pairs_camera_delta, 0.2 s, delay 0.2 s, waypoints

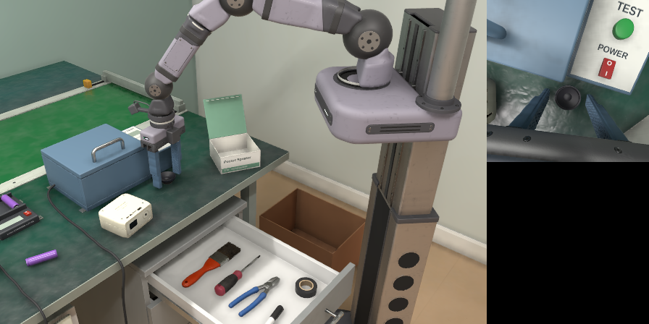R -214 40 1342, 0 85 53, 53 -44 72, 74. Camera 1512, 0 -85 -52

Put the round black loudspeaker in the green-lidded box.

position x=+0 y=+0 z=+0 rotation rx=+0.0 ry=+0.0 rz=+0.1 grip=-29
